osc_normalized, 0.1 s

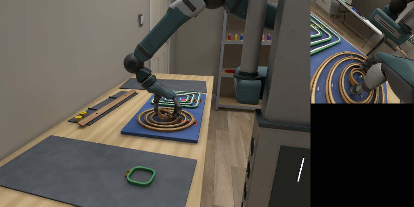R 3 454 45, 11 -1 -99, 3 -100 2, 59, tips 16 7 126, 21 76 125, 4 87 125. Base. Camera -848 259 400, 91 26 -34, 27 -96 0

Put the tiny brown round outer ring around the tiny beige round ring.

[-0.001, 0.000, 0.077, 0.000, 0.000, 0.000, 0.08, 0.000, 0.000, 0.000, 0.000, 0.000, 0.000, 0.000, 0.000, 0.000, 0.000, 0.000, 0.000]
